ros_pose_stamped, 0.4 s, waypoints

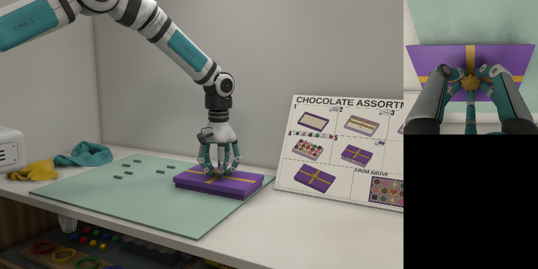R 682 -183 58, -1 0 -100, 69 72 0, 37, tips 0 -26 147, 24 -7 146, 15 22 147, -16 22 147, -26 -8 146. Base. Camera -159 -847 401, 74 64 -21, 65 -76 -1
pose: {position: {x: 0.6817, y: -0.1832, z: 0.0578}, orientation: {x: -0.372, y: -0.928, z: 0.001, w: 0.003}}
gripper: {position: 0.0369}
thumb: {thumb_x: 0.0000, thumb_y: -0.0256, thumb_z: 0.1468}
index: {index_x: 0.0244, index_y: -0.0074, index_z: 0.1459}
middle: {middle_x: 0.0154, middle_y: 0.0216, middle_z: 0.1472}
ring: {ring_x: -0.0158, ring_y: 0.0222, ring_z: 0.1465}
little: {little_x: -0.0256, little_y: -0.0076, little_z: 0.1459}
base: {forward: 0.0000, left: 0.0000, turn_left: 0.000}

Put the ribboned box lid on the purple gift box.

pose: {position: {x: 0.6752, y: -0.1814, z: 0.1004}, orientation: {x: -0.372, y: -0.928, z: 0.001, w: 0.003}}
gripper: {position: 0.0616}
thumb: {thumb_x: 0.0000, thumb_y: -0.0395, thumb_z: 0.1467}
index: {index_x: 0.0382, index_y: -0.0120, index_z: 0.1465}
middle: {middle_x: 0.0233, middle_y: 0.0317, middle_z: 0.1466}
ring: {ring_x: -0.0241, ring_y: 0.0328, ring_z: 0.1466}
little: {little_x: -0.0387, little_y: -0.0121, little_z: 0.1465}
base: {forward: -0.0001, left: 0.0000, turn_left: 0.000}
